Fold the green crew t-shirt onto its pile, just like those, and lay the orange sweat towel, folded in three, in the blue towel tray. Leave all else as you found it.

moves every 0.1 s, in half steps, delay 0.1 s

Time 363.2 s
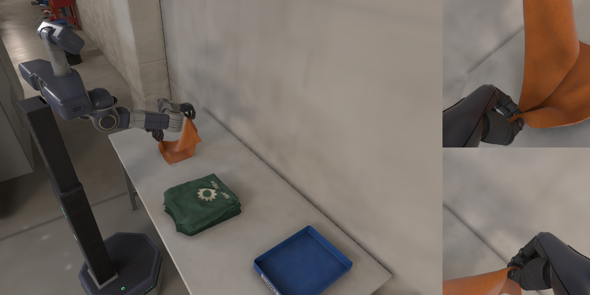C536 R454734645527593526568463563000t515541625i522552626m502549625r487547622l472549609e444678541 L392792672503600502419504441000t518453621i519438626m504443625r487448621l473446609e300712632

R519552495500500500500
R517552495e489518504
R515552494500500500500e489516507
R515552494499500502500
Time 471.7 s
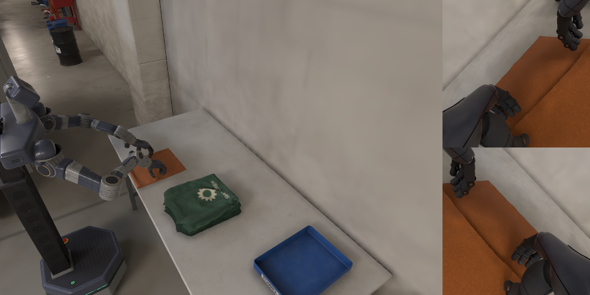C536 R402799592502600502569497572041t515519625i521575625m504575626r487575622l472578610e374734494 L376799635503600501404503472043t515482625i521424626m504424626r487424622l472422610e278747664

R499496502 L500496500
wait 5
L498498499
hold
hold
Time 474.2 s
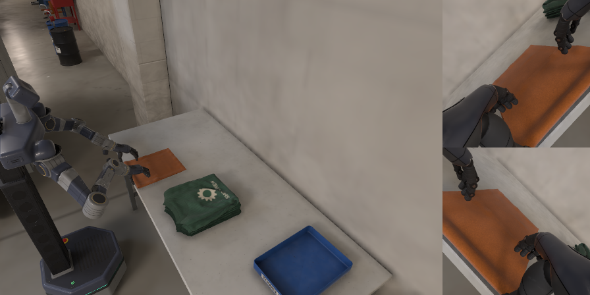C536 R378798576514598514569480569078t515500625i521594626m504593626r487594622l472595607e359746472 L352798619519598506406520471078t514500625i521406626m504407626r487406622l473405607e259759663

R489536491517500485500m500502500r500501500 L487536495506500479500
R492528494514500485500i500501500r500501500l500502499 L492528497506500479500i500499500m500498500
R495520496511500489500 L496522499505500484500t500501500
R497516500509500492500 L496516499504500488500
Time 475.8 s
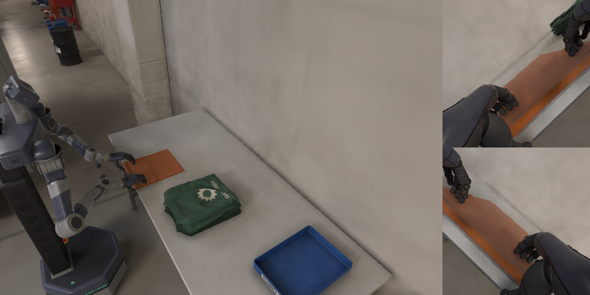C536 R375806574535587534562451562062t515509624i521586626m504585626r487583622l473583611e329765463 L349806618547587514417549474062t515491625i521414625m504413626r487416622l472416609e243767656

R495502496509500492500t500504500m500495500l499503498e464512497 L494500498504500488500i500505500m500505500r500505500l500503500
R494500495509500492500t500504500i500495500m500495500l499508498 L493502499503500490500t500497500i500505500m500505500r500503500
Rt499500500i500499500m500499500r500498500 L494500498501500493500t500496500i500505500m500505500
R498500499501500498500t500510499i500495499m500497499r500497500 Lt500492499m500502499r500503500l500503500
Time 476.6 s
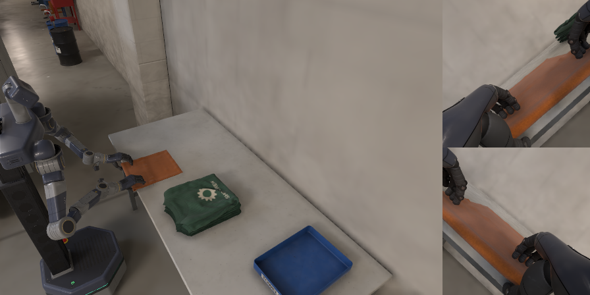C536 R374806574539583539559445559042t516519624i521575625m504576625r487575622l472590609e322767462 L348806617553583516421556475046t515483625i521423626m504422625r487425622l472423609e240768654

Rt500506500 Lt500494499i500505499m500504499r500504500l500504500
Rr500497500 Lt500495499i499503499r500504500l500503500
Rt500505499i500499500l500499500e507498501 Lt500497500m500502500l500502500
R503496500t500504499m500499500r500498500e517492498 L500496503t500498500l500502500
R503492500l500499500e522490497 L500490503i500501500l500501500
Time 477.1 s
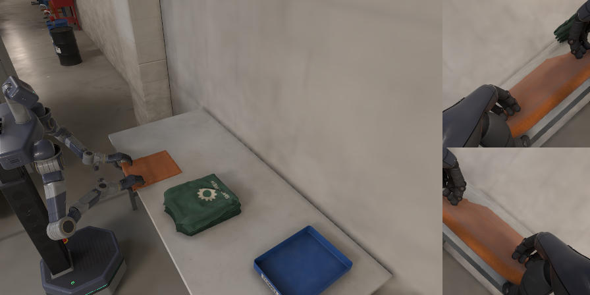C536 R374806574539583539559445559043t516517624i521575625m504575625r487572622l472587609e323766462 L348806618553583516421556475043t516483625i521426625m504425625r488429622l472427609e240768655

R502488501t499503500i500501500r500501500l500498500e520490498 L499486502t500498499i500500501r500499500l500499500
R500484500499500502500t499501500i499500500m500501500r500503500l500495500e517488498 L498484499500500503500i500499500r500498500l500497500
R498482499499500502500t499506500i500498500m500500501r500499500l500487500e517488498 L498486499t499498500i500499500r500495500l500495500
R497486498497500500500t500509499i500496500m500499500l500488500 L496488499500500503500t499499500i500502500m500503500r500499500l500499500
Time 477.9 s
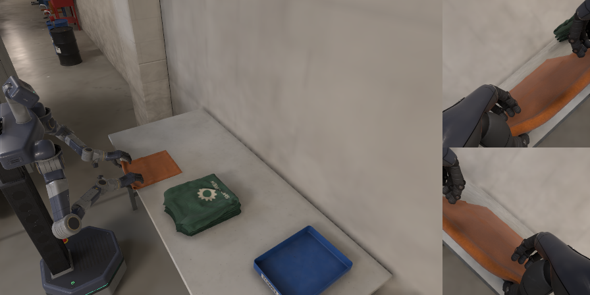C536 R374802573536586536561449561035t516522624i521570625m504573625r487570622l472572609e331761460 L347802617549586515418551475034t516477624i521429625m504427625r488430621l472428609e241766656

R494502495t499506500i500498500m500498500r500497500l500497500 L494502498t500495500i500504500m500503500l500503500
R494502495t499505500i500497500m500498500r500497500 L494502498t500495499i500504499m500503499r500503500l500503500
R495502496501500498500t500504500m500497500r500497500l500497500 L491504498501500498500t500494499i500505499m500504499r500503500l500503500
R495502496t500504499i500497499m500497500r500497500l500497500 L491504498t500493498i500505499m500504499r500503500l501503500
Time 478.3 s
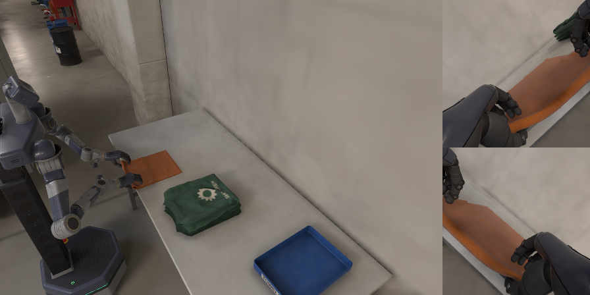C536 R373802572537585537560448561026t516528624i521567625m504570625r488566622l472568609e329761459 L346802617550585515418552475022t516470623i521435624m504431624r488435622l472432609e240766656

R494504495501500498500t500504499i500497499m500497500r500497500l500497500 L494502498500500497500t500494499m500503500
R494504495m500497500e498496496 L494502498500500497500t500494499i500504500m500503500r500502500l500502500
R495502496501500498500t500503500i500498500l500498500e505492497 L494502498t499508502i500501501m500504501r500504500l500505500
R495502496502500497500t500504499i500497500r500499500e505494497 L494502498501500498500r500504500l500504500
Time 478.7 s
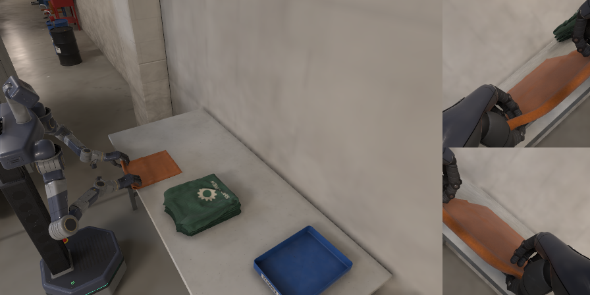C536 R372803571538585538560447560019t516532623i521564624m504567625r488563622l472565609e328761459 L345803617551585516419553475013t515465622i521439624m504435624r488438621l472436609e239766656

Rt500505499i500497500m500498500r500498500l500498500 Li500502501m500503501
Rt500506499i500496500m500497500 L497500498501500498500m500504501
Rt500506499i500496499m500497499r500498500l501498500 L498498499t501492499i500503499m500501499r500502500l500502500
Rt500506498i500495499m500496499r500498500l501498500 Lt502477493i500510496m500505497r500503500l500503500
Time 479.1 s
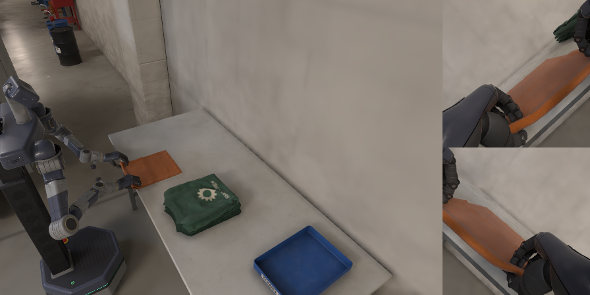C536 R372803571539584538559446559011t516536622i521561624m504564625r488561622l472563609e328761458 L344803616552584516420554475019t514474624i521440626m504439626r488441621l473439609e239766656

Rt500502500i500498500r500497500l500497500 Lt504466487i499516493m500508496r500503500l500503500
Rt499499501i500500501m500499501 Lt504472487i499514494m500508497
Rr500498500l500498500 Lt503477489i499514494m500506498r500502500l500502500
Rt500501500i500499500m500499500r500498500l500498500 Lt504477489i500515494m500507498r500502500l500502500
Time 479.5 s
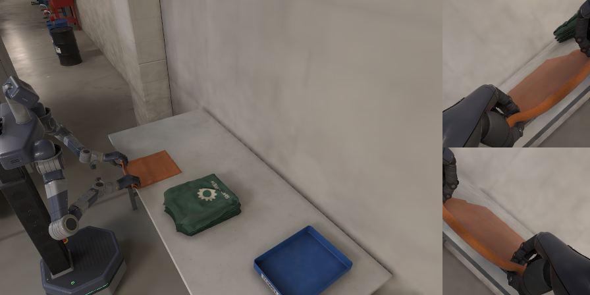C536 R372803571538584538559446560009t516537623i521559625m504562625r488558622l472560609e328761458 L344803616552584516420554475001t515459621i519444624m504442624r488444622l472443609e239766656

Rt500503499i500498499m500498499r500498500l500498500 Lt504476489i500516494r500502500l500502500
Rt500502500r500498500 Lt504476488m500508497r500502500l500502500
Rm500499500 Lt504475488i500518493m501509497r500503500l500502500
Ri500499500 Ll500502500
R500496500m500499500l500499500 L499496502t504474487l500502500
R502488501499500502500t500502499i500498500r500499500 L502490501499500502500t504473487i500519492m500510496r500502500l500502500
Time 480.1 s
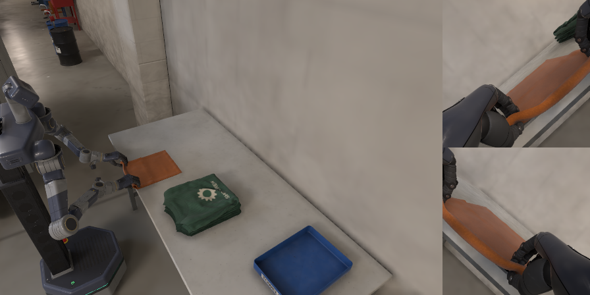C536 R372803571538584538560446560007t516537623i521558624m504560624r488556622l472558609e328760458 L344803617551584516419554475001t515459622i519444625m504443625r487448622l472446609e239766656

R504480501 L503480502
R506470502499500502500m500499500r500499500 L506470502499500502500r500502500
R508466503498500503500t499503499i499498499 L508466503499500504500t506472486i504520492m501510496l500501500
R509464505496500502500t500504499i499497499m500498500 L509464505499500504500
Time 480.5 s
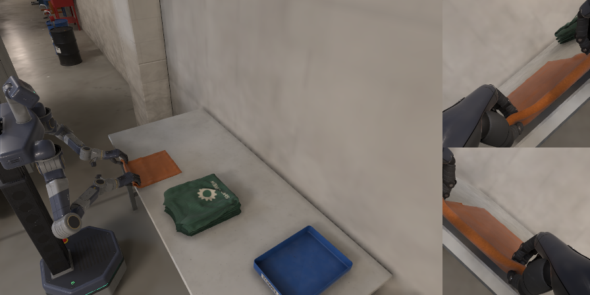C536 R374797572536586537561448561005t516538623i521557624m504559624r488555622l472557609e334757458 L346796617549586515418551475000t513459622i516444625m503444625r487450622l472448609e241766657

R513466505496500502500t500505499 L512464507499500504500r500501500l500501500
R517468508496500505500t500506498i500496499l500499500 L517466511498500506500t506471485r500501500l501501500
R520468510496500505500t500507498i500495499m500498500r500499500 L519468512498500506500i503520491
R522468514495500503500t500509497i500494498m500498499 L520470513498500506500m502510495
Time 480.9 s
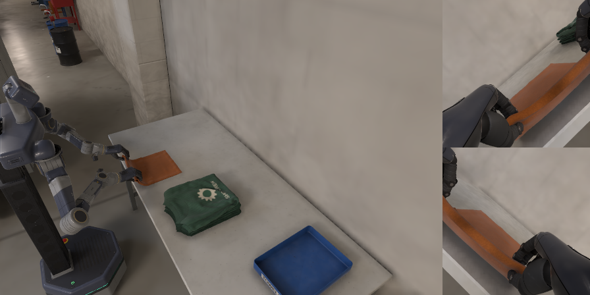C536 R377790573534588534562452562003t516539623i521557625m504558625r488555622l472557609e344751460 L349790619546588514416548474000t515459622i519444625m503445625r487451622l473449609e245764659

R522470514493500505500t500510497i500493498m500497499 L522470514498500506500i501521491l500501500
R523470516493500505500t501511496r500499500l501499500 L523470516498500506500i495520492m501508496r500501500
R525472517495500503500 L525472517498500506500t501471485
R525472517496500505500i499492498m500497499r500499500l500498500e544456525 L526472515498500506500i498521491
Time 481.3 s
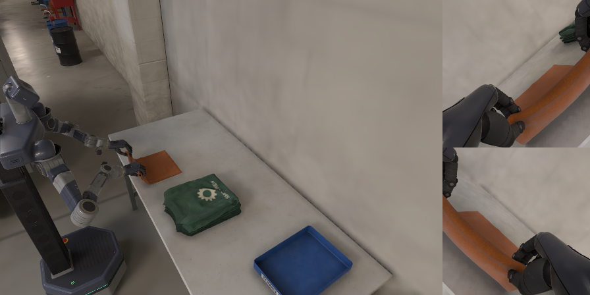C536 R383784577530591530564458564002t516540623i521556625m504557624r488554622l473555609e355742465 L356784623541591512413542473000t517459623i521445626m504448624r487452622l473450609e252761661

R525472514496500505500t500511496l500499500 L526472515499500507500t503470485m500508497r500501500l500501500
R525470514493500505500r500499500 L523472516498500509500i499522490
R525470517492500507500t501512496m500497499r500499500l500499500 L523470516498500509500m501508496r500501500
R525470517493500505500i500492497 L525470517498500509500t504470484i500523490l500501500e539462518
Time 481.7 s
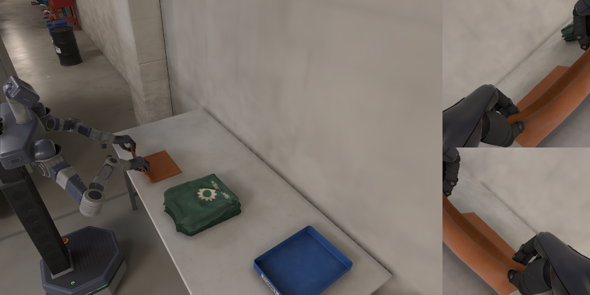C536 R389778581525593525566464566002t516539623i520556625m504556624r488552622l472554609e364731471 L361778627534593511411536473000t517459623i521444626m504448625r487453622l472451609e260755665

R526470515495502506500r500499500 L526470515497500508500
R526472515494500508500t501513495m500497499 L526472515497500508500t503469484
R528478517492500507500 L528480517498500509500
R528486519493500505500e521456534 L529486518498500509500
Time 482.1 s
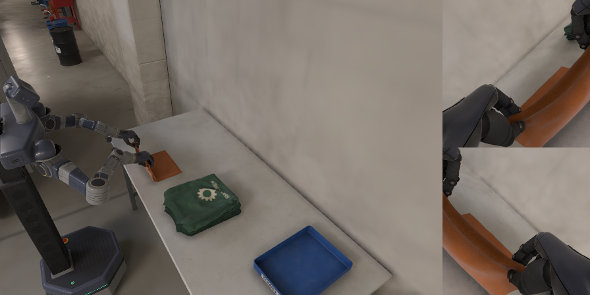C536 R395773584521596520568471568001t516539623i521556625m504556624r488552622l472554609e369720477 L368773630528596509408529472000t518459623i522444626m505448625r487453622l472451609e268748667

R528492519492500507500 L529492518495500509500i497523490m500509496
R529496518492500507500 L531496519495498509500
R529498518494500508500 L529500518497498510500
R529500518495500506500 L528500517498500509500m501509495
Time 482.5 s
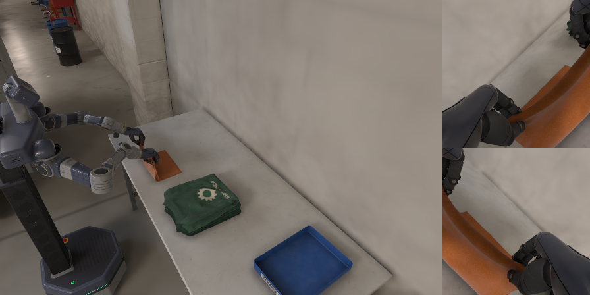C536 R402773588515598515569479569001t516539623i521556625m504556624r488552622l472554609e373712484 L374773634520598506407521471000t517459624i522445627m504448625r487453622l472451609e274743667

R525502514495500503500 L523502516498500506500i497523489
R519502512495500503500 L519502512499500504500
R511500509l500499500e505488519 L511500506t502468483
L503498502499500502500i496523490e508488503
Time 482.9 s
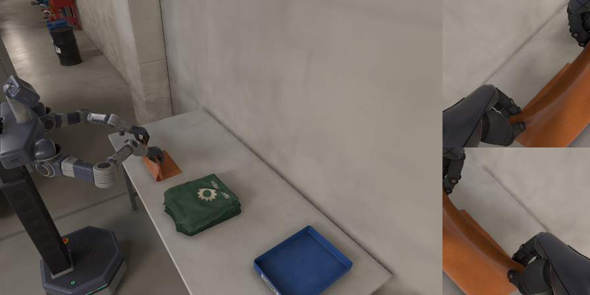C536 R406773591513598512569482570001t516539623i521555625m504556624r488552622l472553609e375710489 L378773636517598505406518471000t518459624i523445627m504448625r487453622l472451609e278742667

Le503488502
R497498498500500500500 L497498500
hold
Lm500509495
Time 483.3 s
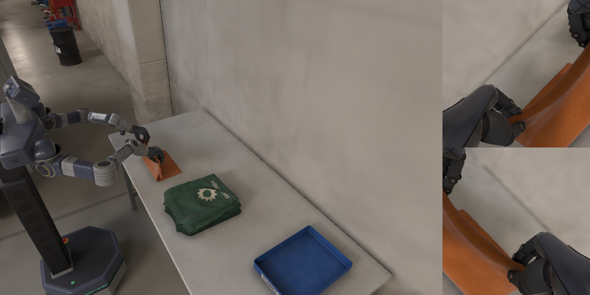C536 R406773591512598512569483570001t516539623i521555625m504556624r488552622l472553609e375709489 L378773636517598505406517471000t518460624i523446627m504448625r487453622l472451609e278741667

Rr500499500
hold
Lt502467483
hold
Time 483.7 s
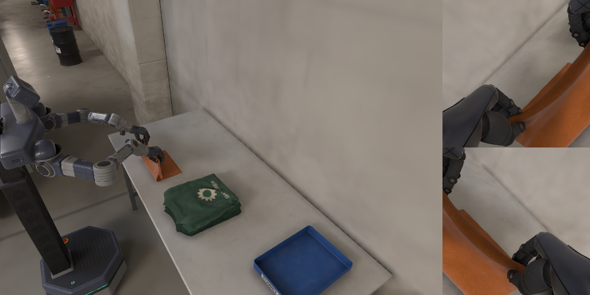C536 R406773591513598512570483570001t516539623i521556625m504556624r488551622l472553609e375709489 L378773637517598505406517471000t518459624i523445627m503449625r487453622l472451609e278741667

Lm502509496
hold
hold
Lm501509495
Rm500497499
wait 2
Ri499492497
hold
R496502499499500502500 L496502499
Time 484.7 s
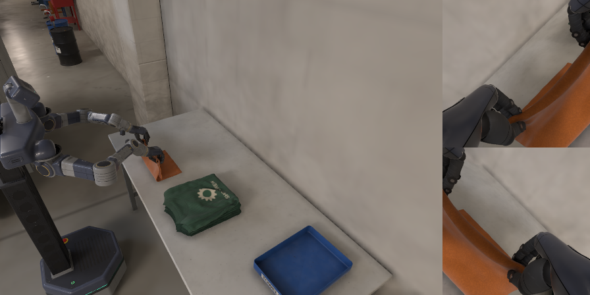C536 R406773591512598512570483570001t516539623i520556625m504555624r488551622l472553609e375709489 L378773637517598505406517471000t518459624i523445627m504449625r487453622l472451609e278741667

R494508498 L494508498500500503500
R496516499498500503500 L497516498499500504500
R500520500496500505500 L502520501499500504500
R508520506495500503500 L508520506498500506500
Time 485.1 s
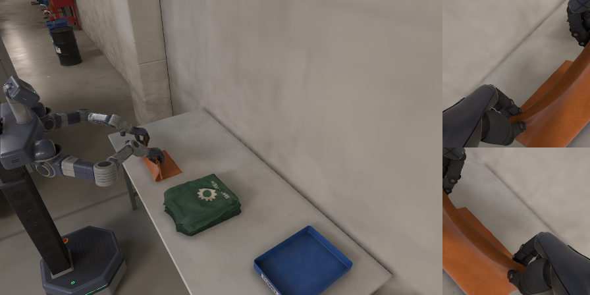C536 R406777591510599510570486570001t516539623i520556625m504555624r488551622l472553609e375710490 L378777637513599504405514471000t518459624i523445627m504449625r487453622l472451609e278742667

R517520511495500503500 L515520510497500508500
R520520513495500506500 L521518512498500506500
R521518512495500506500 L523516513498500506500
R520514513495500503500 L520514513498500506500
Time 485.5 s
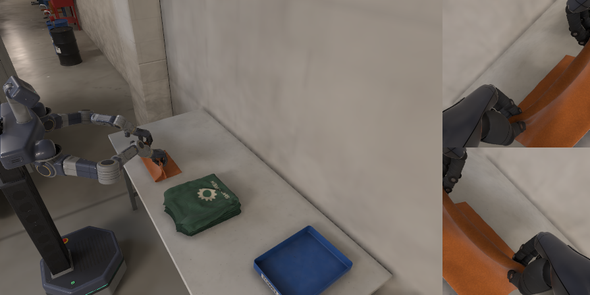C536 R410781593506600506570492571001t516539623i520555625m504555624r488551622l472553609e377712495 L382781639509600502405509470000t518459624i523445627m504449625r487453622l472451609e282741665

R522512514496500502500 L520514513499500507500
R522512514496500505500e505504529 L522514514501500506500
R522514514496500505500e505504532 L522514514499500504500e523490490
R523514513495500503500 L523514513498500506500
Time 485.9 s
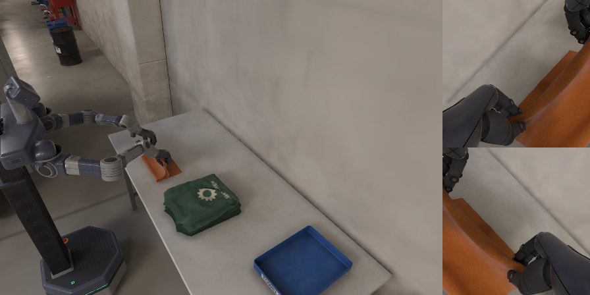C536 R416785597502600502570497571001t516539623i520555625m504555624r488551622l472553609e378713502 L388785643503600501405503470000t518459624i523445627m504449625r487453622l472451609e286740663

R520516513495500503500 L520514513498500506500
R519518512493500505500 L519518512497500508500
R520516513493500505500 L520518513497500508500
R520518513495500506500 L520518513498500509500
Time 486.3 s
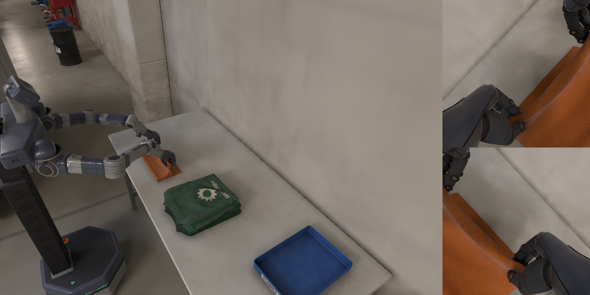C536 R420789600498600498570503571001t516539623i520555625m504555624r488551622l472553609e379716508 L393789645497600499405496470000t518459624i523445627m504449625r487453622l472451609e292739660

R519520512495500506500 L519518512498500509500
R517520511493500505500 L518520509497500508500
R517520511493500505500 L517522511497500508500
R515518510492502507500 L514520511498500509500i496523489
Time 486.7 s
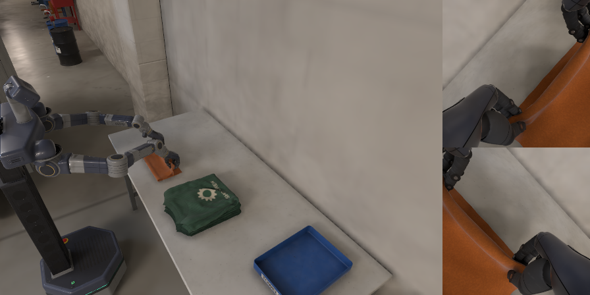C536 R424794602493600493570509571001t516539623i520555625m504555624r488551622l472553609e378720516 L396794648491600497405490471000t518459624i523445627m504449625r487453622l472451609e298738655

R514518508492502507500 L514518508498500509500
R511516506492500507500 L509516505498500509500
R505514504493500505500 L505512504499500507500
R502508501 L502506504499500504500
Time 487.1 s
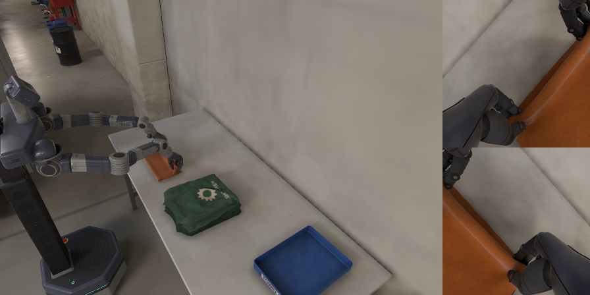C536 R427798603488599488570517570001t516539623i520555625m504555624r488551622l472553609e377724524 L399797649484599495406483471000t518459624i522445627m504449625r487453622l472451609e303737650

hold
hold
hold
hold
hold
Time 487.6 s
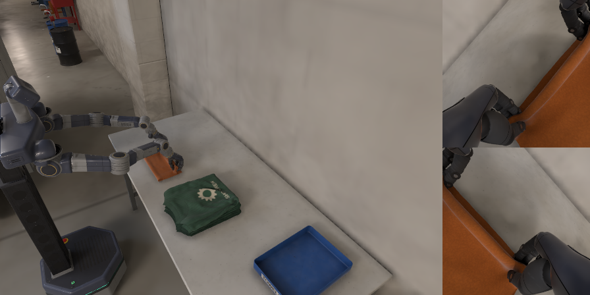C536 R427798603488599488570517569001t516539623i520555625m504555624r488551622l472553609e377724524 L399798649483598495406483471000t518459624i522445627m504449625r487453622l472451609e304737649

hold
R496496499
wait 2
R499498502504498495500 L499500502502502494500
R502500504509496492500t500511496i500494498m501499499r500502500l500502500 L500500503504504488500t501472486i497520491m500507496r500499500l500498500
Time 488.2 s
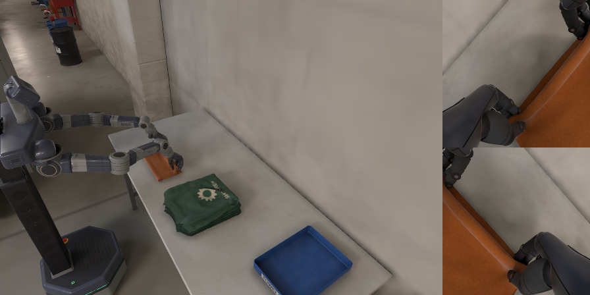C536 R427798604489599489570516570001t516539623i520555625m504555624r488551622l472553609e377724523 L399798649485599496405484472000t518459624i522445627m504449625r487453622l472451609e303738650

R505500504510496490500t500501499i500501499m500504500r500507500l499507500e501504488 L502500504504502485500t499490495i498506496m500497499r500493500l499492501
R503498505510498490500t499495501i500504501m500505501r500510500l500509500 L506500502504500485500t498500499i498500498m500495500r500491500l499490501e490506510
R503498505510500490500t499487501i500511500m500511501r500514500l500512500 L508500503504500488500t497513501i498488500m501488501r500486501l500485500
R505500507508500493500t499491501i500507501m500505501r500507500l500507500 L509496502503500490500t497508501i499497499m500493501r500493500l501495499
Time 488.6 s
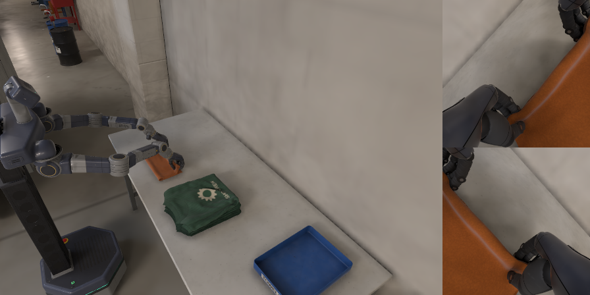C536 R428798605497600496569505572012t515534624i521560625m504561625r488561622l472562609e378724520 L401798651495600499404495472005t516462624i521441626m504443625r487443622l472441610e300739653

R506500505507500495500t500488500i500511500m500510500r500509500l500510500 L506500502502500491500t498516501i500490499m501487500r500489500l501491499
R505498507507500495500t500497500i500502500m500502500r500503500l501504500 L508500503501500493500t500504500i500499499m500496500r500496499l501497500
R505500507507500495500t500491500i500508500m500509500r500510500l501510500 L508498503502500491500t500509500i500491500m500490500r500491500l500490500
R505500507507500495500t500498500i500502500m500503500r500503500l500504500 L506498502502500491500t500502500i500497500m500497500r500495500l500495500
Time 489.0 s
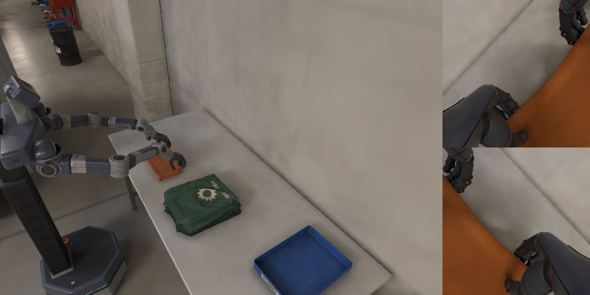C536 R431798607501600501569498572033t515523624i521571626m504571625r488571622l473573609e378726520 L404798651502600500404502472028t515475624i521432625m504431625r487432622l472431609e299740653

R505498507506500492500t500492500i500508500m500509500r500509500l500509500 L506498502503500492500t500510500i500489500m500490500r500489500l500488500
R503494505506500492500t500498500i500502500m500502500r500502500l500502500 L508496503503500492500t500503500i500498500m500498500r500496500l500496500
R503492505505500494500t500492500i500508500m500508500r500508500l500507500 L507494501502500491500t500510500i500491500m500491500r500490500l500491500
R505492504505500497500m500505500l500505500 L505492504l500493500
